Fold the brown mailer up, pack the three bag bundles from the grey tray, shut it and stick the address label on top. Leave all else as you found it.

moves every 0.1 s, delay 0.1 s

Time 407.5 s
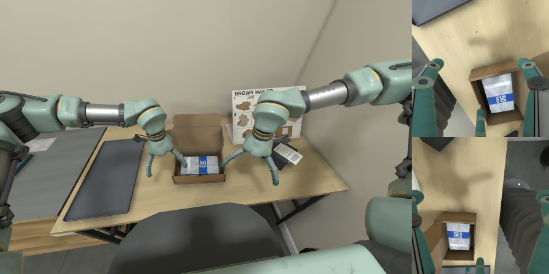C545 R540612321500600500467500406142t500397632i589551633m410551633e604528311 L457621332500600500466500594142t500581647i569460647m430460647e394546302

R490510491500479500500 L476499506500484500500
R489508492501481500500 L475498506500483500500
R486508492501483500500 L476498506500483500500
R472509492504486500500 L475498506500483501500
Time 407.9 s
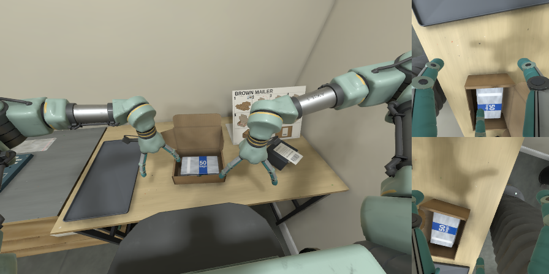C545 R536616318501600501493501400142t500397632i589551633m410551633e600529314 L447621335500600500445501583142t500581647i569460647m430460647e389546298

R456511491507489500500 L476498506501484501500
R442511491510493500500e431503532 L475499507501484500500
R437511493512497500500e423504530 L475498507500483500500
R438509499516499501500e421503523 L474499506500483500500
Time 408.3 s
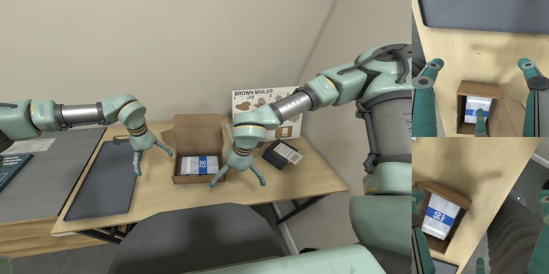C545 R522620316501600509504509400142t500397632i589551633m410551633e579530324 L440621337500600500431500573142t500581647i569460647m430460647e384547294

R443508506519500502500e423504515 L476498506500483500500
R449507513521500502500e428503509 L477498506500484500500
R456506518522500502500 L479497508500485500500
R466506525523500501500 L482497514500487500500
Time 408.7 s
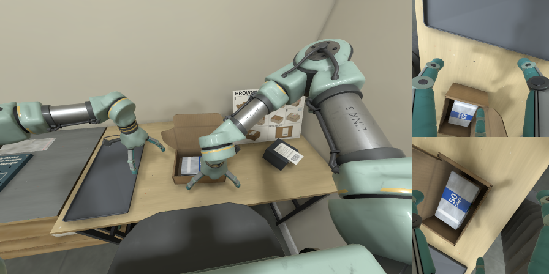C545 R502623320500595530504530405142t500397632i589551633m410551633e553531328 L432621339500600500418500557142t500581647i569460647m430460647e382548291

R476506531523499501500 L487498521500489501500
R486508536521500501500 L495498530500493501500
R492510536518500502500 L504498535
R497513530513500501500 L513498529501499500500
